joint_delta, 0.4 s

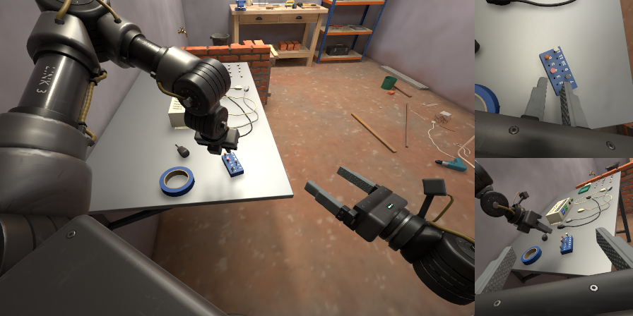R joints 38 29 -37 139 -42 -30 -91, 442 2 225, 43 90 -7, 87 -44 -24, 110. L joints 119 39 -122 132 -74 -21 16, 508 306 125, 48 14 -87, 28 -96 0, 20. Torso joints 729. Camera 120 39 548, 62 35 -70, 49 -87 0

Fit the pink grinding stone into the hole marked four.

R500501500502500499501500 L506497502506496508509500
